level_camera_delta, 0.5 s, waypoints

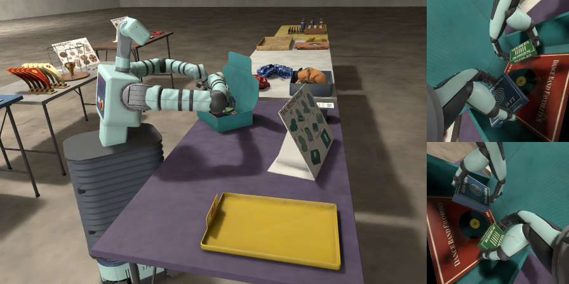R 38 615 1693, 0 100 -1, 60 1 80, 54, tips 12 6 105, 18 73 105, 3 73 105. L -10 614 1794, 0 100 0, -100 0 6, 69, tips 13 1 105, 17 -80 105, 4 -81 105. Base. Camera 698, -3 43 90, 100 6 0

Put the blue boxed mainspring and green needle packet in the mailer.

R499549499501500499485t503536491i499478497m500485497 L499548500500500499485t502456493i499531498m501517499 B500500500
